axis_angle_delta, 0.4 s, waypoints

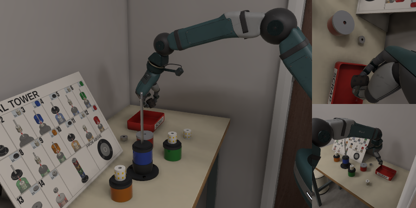R 626 -249 117, -13 -53 -84, 78 46 -41, 10, tips 15 29 124, 16 65 125, 6 45 63. Camera 483 840 506, 11 -93 -34, -99 -11 0

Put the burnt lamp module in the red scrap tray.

position: 0.2 -6.6 -3.8; rotation: 0.20 0.91 -0.37 6.2; gripper: 0.0; thumb: 0.2 1.5 -0.4; index: 0.2 -1.6 -0.5
